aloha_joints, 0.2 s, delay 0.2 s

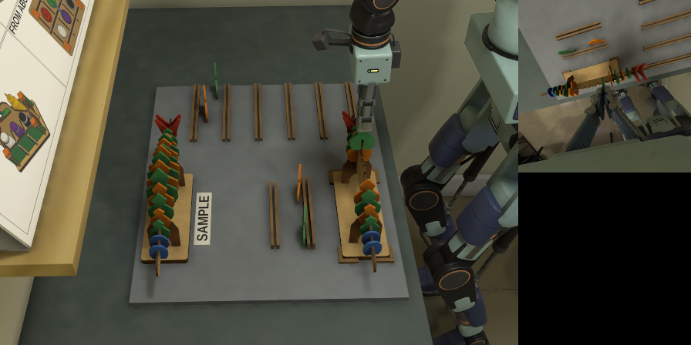R joints -47 18 -22 116 10 50 24, 390 194 220, -4 0 -100, -8 -100 0, 3. Torso joints 403. Base. Camera 672 1150 1097, -6 -69 -72, -99 10 -1
[-0.816, 0.317, -0.385, 2.018, 0.176, 0.874, 0.411, 0.02, 0.403, 0.000, 0.000, 0.000]

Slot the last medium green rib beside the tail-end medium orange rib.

[-0.812, 0.322, -0.382, 2.024, 0.181, 0.861, 0.403, 0.00, 0.402, 0.000, 0.000, 0.000]
